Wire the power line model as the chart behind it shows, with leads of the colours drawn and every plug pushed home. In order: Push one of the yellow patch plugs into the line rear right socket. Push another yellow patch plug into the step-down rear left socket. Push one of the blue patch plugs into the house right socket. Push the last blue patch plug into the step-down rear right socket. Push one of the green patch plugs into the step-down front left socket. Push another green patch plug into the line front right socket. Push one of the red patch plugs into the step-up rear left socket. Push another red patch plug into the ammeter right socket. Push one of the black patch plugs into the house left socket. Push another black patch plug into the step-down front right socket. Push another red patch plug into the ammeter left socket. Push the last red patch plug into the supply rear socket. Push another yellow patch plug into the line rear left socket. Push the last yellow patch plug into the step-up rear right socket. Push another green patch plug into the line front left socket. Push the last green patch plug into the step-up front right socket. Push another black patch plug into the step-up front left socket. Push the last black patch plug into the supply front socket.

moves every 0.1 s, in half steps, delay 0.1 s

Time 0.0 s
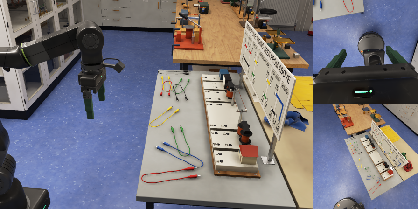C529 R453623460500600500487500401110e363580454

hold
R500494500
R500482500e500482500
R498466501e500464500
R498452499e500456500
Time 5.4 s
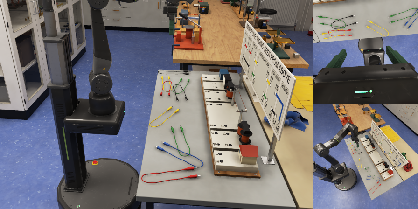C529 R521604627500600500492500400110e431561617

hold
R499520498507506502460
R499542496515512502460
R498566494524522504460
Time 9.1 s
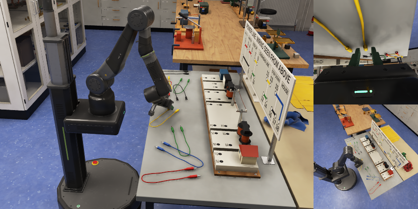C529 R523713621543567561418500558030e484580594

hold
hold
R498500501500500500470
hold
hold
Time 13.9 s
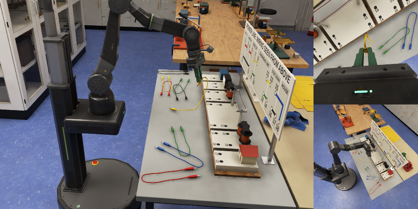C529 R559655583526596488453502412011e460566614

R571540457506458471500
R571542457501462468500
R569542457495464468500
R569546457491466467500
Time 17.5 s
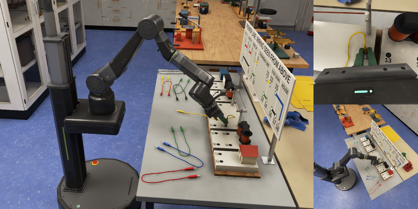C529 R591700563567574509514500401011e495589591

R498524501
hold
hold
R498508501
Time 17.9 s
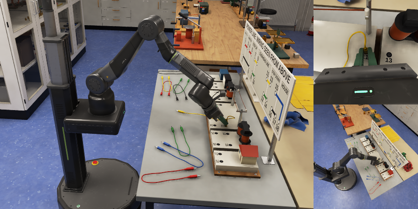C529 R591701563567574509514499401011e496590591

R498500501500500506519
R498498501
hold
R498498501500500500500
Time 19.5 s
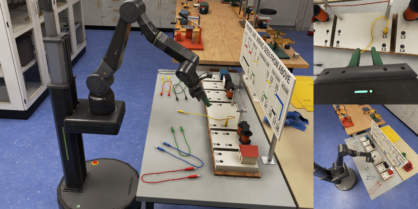C529 R565682584550584523508522403030e472572603

R431510572532508555500
R439516563527510557500
R446520559521510560500
R452526551516508562500
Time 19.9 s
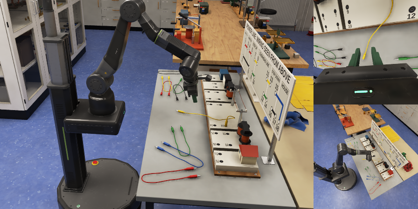C529 R553684596521590537491540409030e474572605

R457530546511508561500
R462534540507508562500
R467534537502508564500
R472536533495506564500
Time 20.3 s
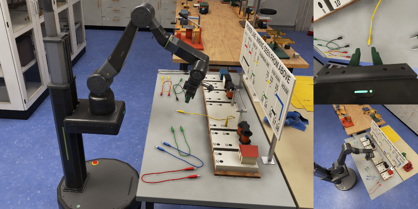C529 R545691605482588544467537413030e485579606

R473534530492504560500
R476534526489502557500
R481530522488502551500
R486524516488502539500
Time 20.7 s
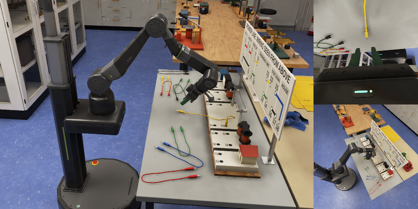C529 R540699612444573539453510413030e505595610

R491516511491500527500
R493508506496500514500
hold
R498498499500500500500
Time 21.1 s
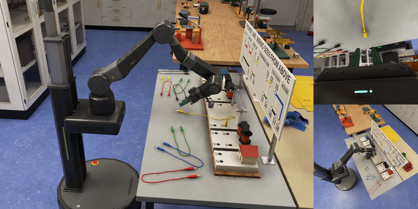C529 R539701613435567536452500412030e509600611

hold
R498500501
R498504501
R498524501
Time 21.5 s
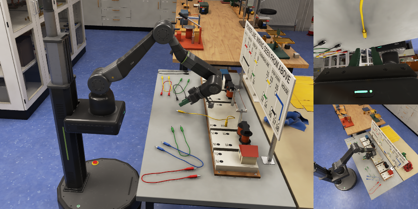C529 R538702613435567536452500412030e510600611

R500544500500498500500
R498550501
R498542501
R498530499
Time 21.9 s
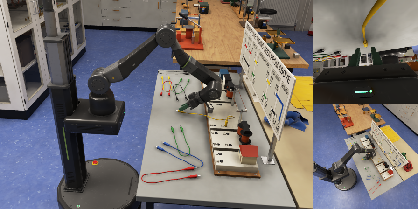C529 R539711613434567535453500412030e514605611

R499520498
hold
R498500501
hold
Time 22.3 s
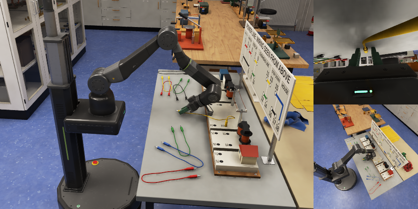C529 R539714613434567535452500412030e515607611

R498500501500498500470
hold
hold
hold
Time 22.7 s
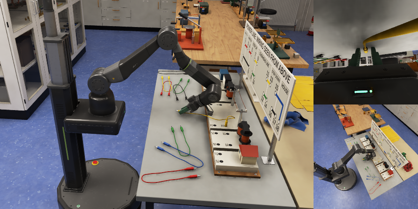C529 R539714613434567535453500412011e515607611

hold
hold
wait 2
R501478496501500496500
R504452491502500491500
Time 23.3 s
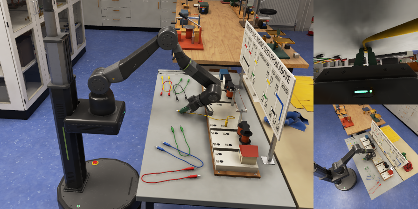C529 R539714613434567535453500412011e515607611

R508422485506500476500
R513404480509500460500
R519390472510500449500
R524392462509500443500
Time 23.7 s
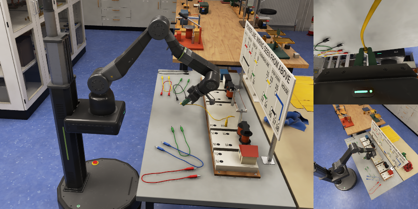C529 R541696609450578538455514412011e504594609

R535404448508500440500
R544422435505498438500
R555444424501498437500
R563464413497496438500
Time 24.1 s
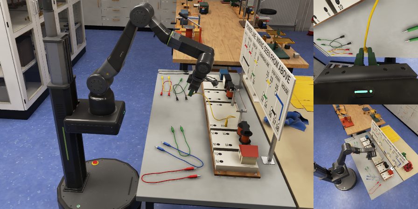C529 R550678597488590542467536413011e484578605

R569482407491494438500
R572496402485492440500
R572502402479490441500
R574504402473490443500
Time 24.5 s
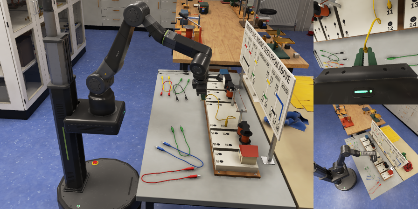C529 R565674577526590536490539409011e479576598

R578506403468490447500
R580510402465490450500
R576528408465492456500
R566542419467494466500
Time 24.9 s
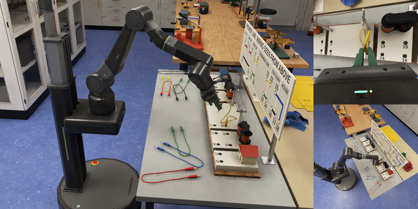C529 R583677554559579517510514402011e483581589

R543556448476496480500
R522560475483496490500
R507558494
R501548502
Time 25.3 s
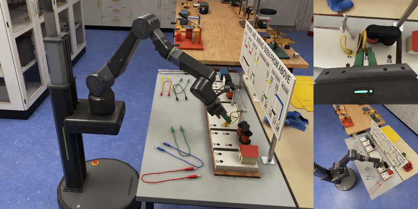C529 R589688546566575509513500401011e489586585

R499528502
hold
hold
hold
R499506504
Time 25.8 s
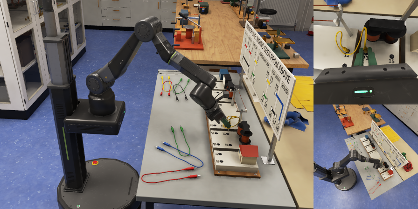C529 R590693546566575509513500401011e492589584

R499514504
R499514502
R499510502
R497508503
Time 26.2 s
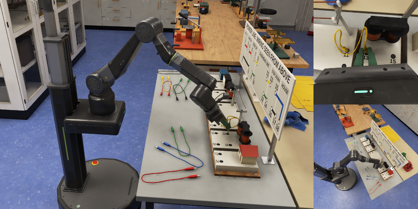C529 R590696546566575509513500401011e493591583

R499508502
R498508501
R499510502
R499512502
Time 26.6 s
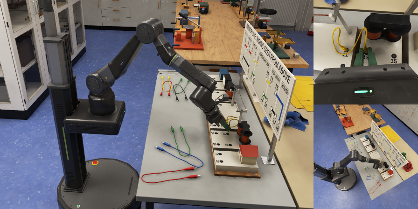C529 R590697546566575509513500401011e494591583

R499514502501500502500
R499518502
R499518504499498502500
R499522504
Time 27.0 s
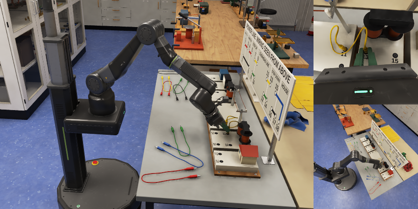C529 R590700546566575509513500401011e495592582

R499526502
R499524502501500504500
hold
hold
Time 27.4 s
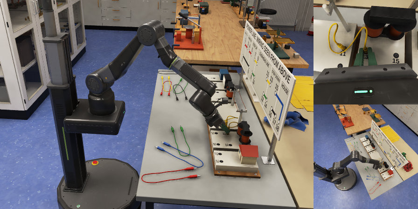C529 R590701546566575509514499401011e496593582

R499508504
R499500504501500504519
R499498502
hold
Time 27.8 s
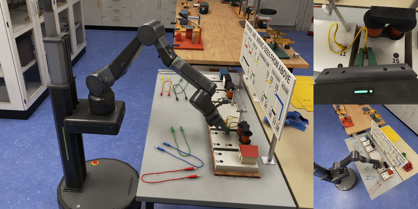C529 R590701546565575509514500401011e496593582

hold
hold
hold
R497494503
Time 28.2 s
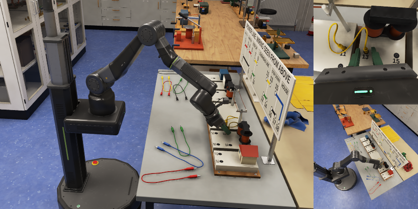C529 R590701546565576509514500401030e496593582

R488476501498500499500
R477456498
R455434494499500498500
R433422490
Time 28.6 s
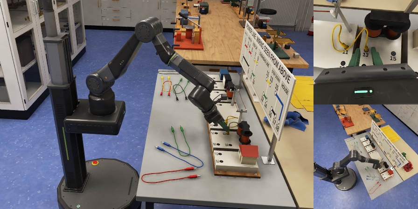C529 R587695546565575508514499401030e493590583

R402432486509502508500
R379452485518506520500
R370474483526510534500
R373490484534514545500
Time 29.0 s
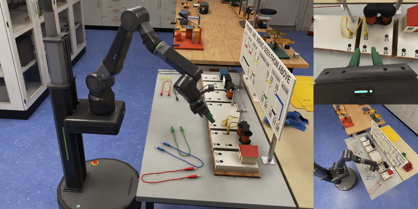C529 R562682542556581515509512401030e474577585

R385504485533516551500
R396510486530518554500
R409516488526518555500
R421520491525518557500
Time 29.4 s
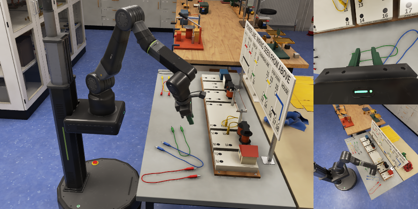C529 R539684539526592529488533406030e472578581

R431526493521518559500
R440532492517516560500
R446534494513516561500
R453534495509516562500
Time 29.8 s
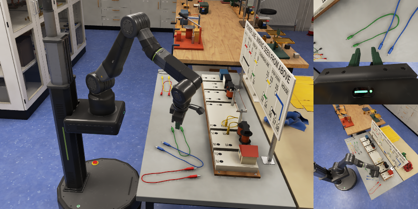C529 R526690537491591541461534414030e481586574

R457536496505514563500
R462536496503512562500
R468534499502510558500
R475528499498508552500
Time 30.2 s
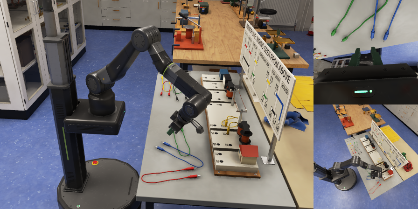C529 R519697536457578546442515420030e493599567

R481522499497506540500
R485516500498504528500
R490508501498502515500
hold
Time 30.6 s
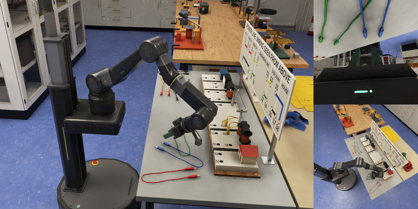C529 R516701536442567546437500422030e499607565

R499498502
hold
R499502502
R499524502
R501544502
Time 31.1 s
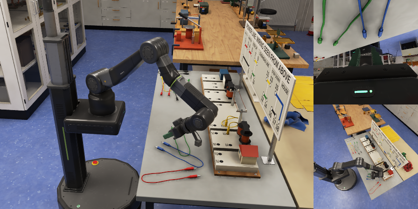C529 R516702536442567546437500422030e499608565

R500550500500502500500
R500542500
R498530501
R499518502
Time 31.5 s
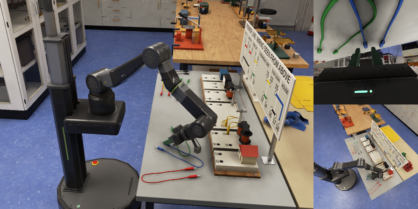C529 R516712536442567547437500423030e503614562

R499508502
R499502502
hold
R498500501500500500470
hold
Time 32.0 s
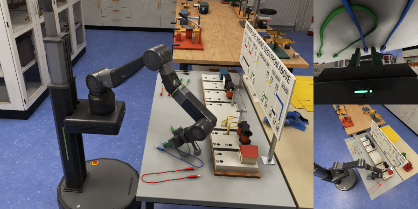C529 R516714536442567547437500423030e503615562

hold
hold
R499500502
hold
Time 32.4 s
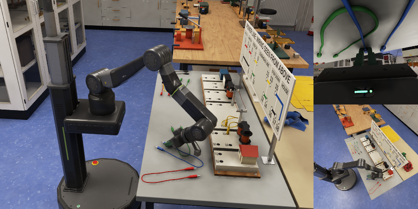C529 R516714536442567547437500422011e503615562

hold
hold
R498478501499500498500
R500452500499500496500
R504420493497500482500
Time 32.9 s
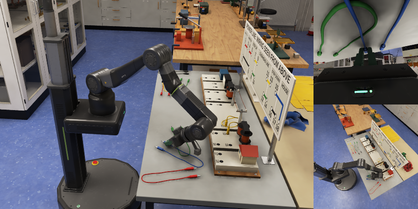C529 R516711535443567547437500423011e503614562

R512400484495498468500
R524386468492496457500
R536384459490496449500
R540382451488494443500
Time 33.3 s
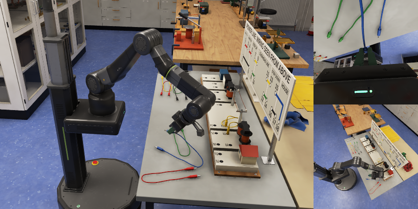C529 R522687529465584542441514421011e488595568

R538380450487490441500
R531376456485486442500
R525372464482484443500
R511368474480482445500
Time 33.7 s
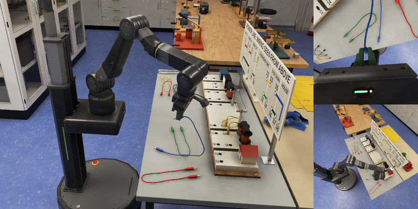C529 R528664520496595532455527415011e477585571

R500366485478482446500
R485366498477482448500
R472368510476482451500
R462370519473484456500
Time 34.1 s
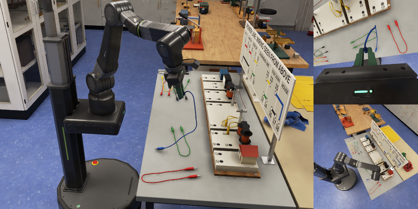C529 R527636517530594518478525406011e460572582

R453374526471484458500
R449378531468486459500
R441390535467490464500
R425432542473496472500
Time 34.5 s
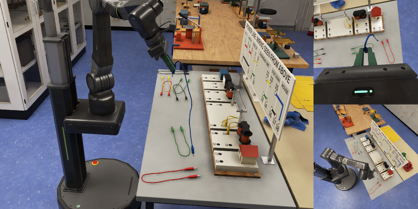C529 R516607524559581500495504400011e435562605

R414482548484500480500
R426528538493502490500
R446556528499504498500
R467572516505504503500
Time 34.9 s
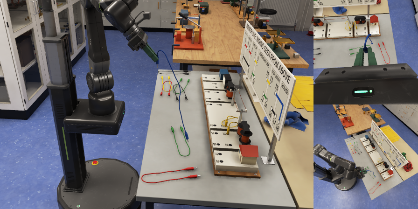C529 R501608531566574493494496400011e425561619

R481574507509502502500
R501576498509500504500
R521576488510500505500
R541578478510500507500
